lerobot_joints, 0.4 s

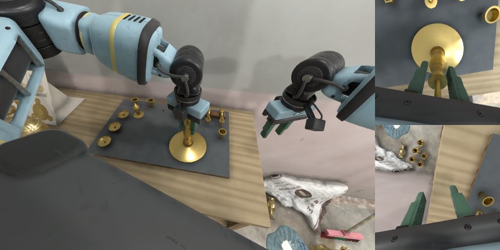R joints 121 22 -97 85 -83 87 -156, 542 -92 127, -1 0 -100, -63 78 0, 45. L joints 137 38 -114 115 -78 74 63, 439 161 129, 0 0 -100, -16 -99 0, 35. Torso joints 428. Base. Head 26 50. Camera 172 33 493, 58 28 -76, 43 -90 0
{"right_j1.pos": 120.6, "right_j2.pos": 22.1, "right_j3.pos": -96.7, "right_j4.pos": 85.1, "right_j5.pos": -83.4, "right_j6.pos": 86.5, "right_j7.pos": -156.5, "right_grip.pos": 41, "left_j1.pos": 136.9, "left_j2.pos": 37.9, "left_j3.pos": -114.4, "left_j4.pos": 115.5, "left_j5.pos": -77.8, "left_j6.pos": 73.6, "left_j7.pos": 62.9, "left_grip.pos": 31, "t1.pos": 427.7, "forward.pos": 0.0, "left.pos": 0.0, "turn_left.pos": 0.0, "pan.pos": 25.7, "tilt.pos": 49.8}

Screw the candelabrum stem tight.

{"right_j1.pos": 120.7, "right_j2.pos": 22.1, "right_j3.pos": -96.7, "right_j4.pos": 85.1, "right_j5.pos": -83.4, "right_j6.pos": 86.5, "right_j7.pos": -156.5, "right_grip.pos": 41, "left_j1.pos": 138.9, "left_j2.pos": 37.1, "left_j3.pos": -116.6, "left_j4.pos": 115.5, "left_j5.pos": -76.7, "left_j6.pos": 71.9, "left_j7.pos": 93.2, "left_grip.pos": 31, "t1.pos": 427.4, "forward.pos": 0.2, "left.pos": -0.1, "turn_left.pos": 0.0, "pan.pos": 25.7, "tilt.pos": 49.8}
